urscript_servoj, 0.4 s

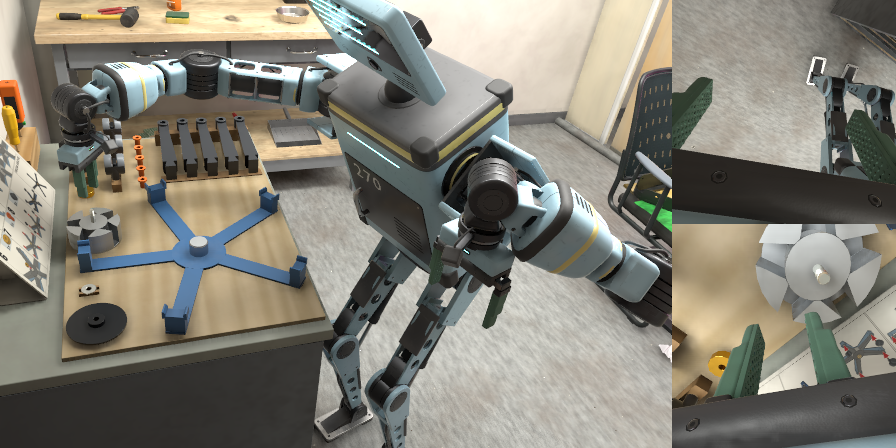R joints 119 43 -97 55 -85 90 -119, 627 -426 127, 0 0 -100, 76 65 0, 35. L joints 157 87 -98 129 -65 115 -132, 298 398 275, 0 0 -100, 0 -100 0, 110. Torso joints 431. Base. Camera 957 823 930, -54 -61 -58, -79 60 9
servoj([2.0790, 0.7522, -1.6854, 0.9568, -1.4902, 1.5626, -2.0743]) # right
rq_move(175) # right
servoj([2.7396, 1.5189, -1.7152, 2.2593, -1.1293, 2.0000, -2.3054]) # left
rq_move(0) # left
set_torso([0.431])
set_base([0.000, 0.000, 0.0000])

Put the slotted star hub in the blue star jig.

servoj([2.0842, 0.7126, -1.6797, 0.9559, -1.4893, 1.5749, -2.0385]) # right
servoj([2.7390, 1.5209, -1.7158, 2.2577, -1.1313, 2.0001, -2.3088]) # left
